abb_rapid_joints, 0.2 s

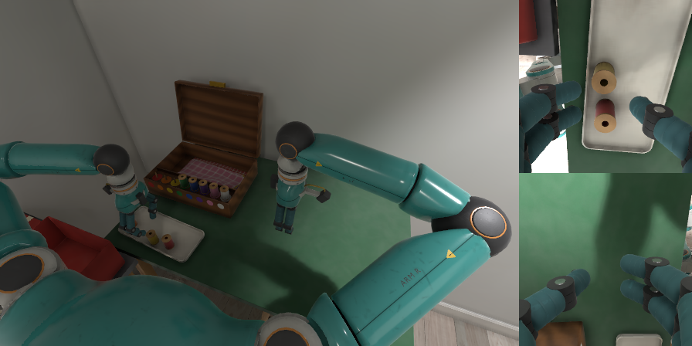R joints 132 80 -70 125 -63 97 85, 394 -180 962, 0 0 -100, -99 14 0, 24, tips 0 -21 146, 12 20 146, -12 20 147. L joints 119 92 -70 140 -72 88 68, 354 223 880, 1 0 -100, 99 -14 0, 39, tips 0 29 145, 12 -28 146, -12 -27 147. Torso joints 333. Base. Camera 1 -219 1479, 71 20 -68, 24 -97 -3
T_ROB_R: MoveAbsJ [131.6,80.2,-69.6,124.7,-62.8,97.3,85.0], vmax, fine, tool0;
T_ROB_R: g_MoveTo 24.3;
T_ROB_R: Set_thumb [0.0,-21.4,145.6];
T_ROB_R: Set_index [11.5,20.1,146.5];
T_ROB_R: Set_middle [-11.5,19.9,146.5];
T_ROB_L: MoveAbsJ [119.2,91.6,-70.4,140.2,-71.8,88.0,68.3], vmax, fine, tool0;
T_ROB_L: g_MoveTo 39.0;
T_ROB_L: Set_thumb [0.0,28.6,145.4];
T_ROB_L: Set_index [11.5,-27.6,146.4];
T_ROB_L: Set_middle [-11.5,-27.4,146.7];
Set_torso [333.4];
Set_base [0.0,0.0,0.0];

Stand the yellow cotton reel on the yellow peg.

T_ROB_R: g_MoveTo 23.9;
T_ROB_R: Set_thumb [0.0,-21.2,145.5];
T_ROB_R: Set_index [11.5,20.1,146.7];
T_ROB_R: Set_middle [-11.5,20.0,146.7];
T_ROB_L: MoveAbsJ [117.3,91.3,-71.2,140.9,-74.2,86.5,68.7], vmax, fine, tool0;
T_ROB_L: g_MoveTo 39.3;
T_ROB_L: Set_thumb [0.0,28.7,145.4];
T_ROB_L: Set_index [11.5,-28.2,146.4];
T_ROB_L: Set_middle [-11.5,-27.5,146.6];
Set_base [0.1,0.0,0.0];
